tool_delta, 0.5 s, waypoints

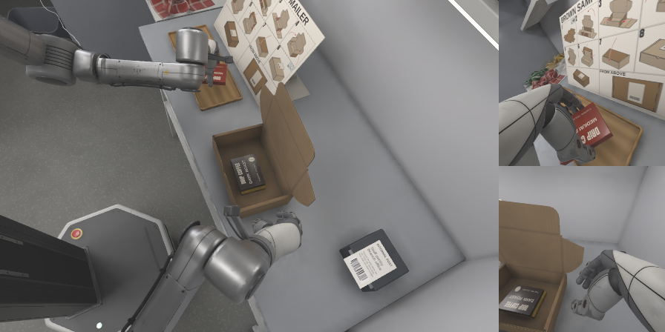R 115 661 171, -9 88 46, 99 2 16, 30, tips 15 28 134, 25 74 135, 7 74 135, -12 75 132. L -41 740 663, 10 99 0, -5 0 -100, 70, tips 12 -8 134, 25 -94 136, 7 -95 135, -11 -94 132. Base. Camera 1622, 9 90 42, 100 -10 0

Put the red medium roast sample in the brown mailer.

R500500500500500500499t500500500i500499500m500501500r500500500 L540604483493500564485t499485499i500510500m500503500r500503500
